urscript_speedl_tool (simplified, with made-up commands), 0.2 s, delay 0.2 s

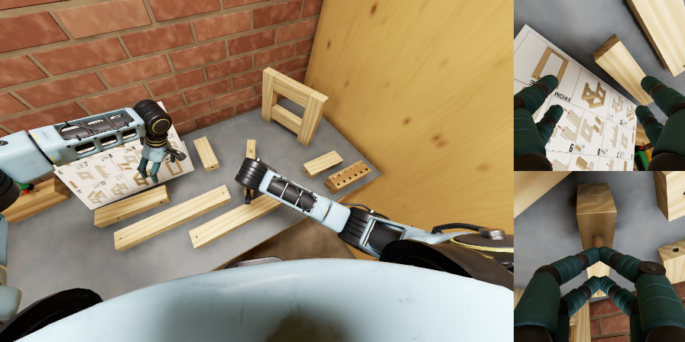R -30 590 331, -7 88 47, -99 -9 3, 0, tips 18 -5 130, 19 5 130, -19 5 131, -19 -5 130. L -339 525 332, -34 94 -8, -27 -18 -95, 84, tips 18 50 131, 19 -50 131, -19 -50 131, -19 50 131. Base. Camera 1450, 0 86 52, 100 0 0

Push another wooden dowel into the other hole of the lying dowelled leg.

right: speedl(in_tool([-0.024, 0.005, -0.058, 0.00, 0.00, 0.00]), a=5)
right: rq_move(255)
right: set_thumb([0.000, 0.046, -0.045])
right: set_index([0.000, -0.058, -0.084])
right: set_middle([0.000, -0.055, -0.081])
right: set_ring([0.000, 0.055, -0.082])
left: speedl(in_tool([0.000, 0.000, 0.000, 0.00, 0.00, 0.00]), a=5)
left: rq_move(63)
left: set_thumb([0.000, 0.000, 0.000])
left: set_index([0.000, 0.000, 0.000])
left: set_middle([0.000, 0.000, 0.000])
left: set_ring([0.000, 0.000, 0.000])
set_base([0.000, 0.000, 0.00])
